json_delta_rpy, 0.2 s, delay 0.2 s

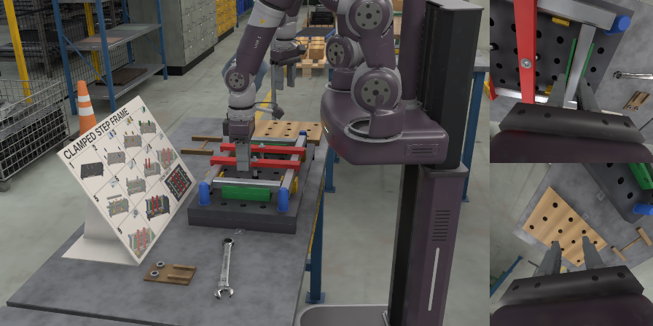R 233 -384 180, 0 0 -100, 75 67 0, 42. L 362 116 117, -1 -1 -100, 15 99 -1, 26. Base. Camera 316 1304 643, 3 -91 -40, -100 -2 -3

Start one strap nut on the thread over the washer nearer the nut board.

{"left": {"position": {"x": 25.5, "y": 38.6, "z": -11.6}, "rotation": {"roll": 0.1, "pitch": 0.0, "yaw": 8.1}}}
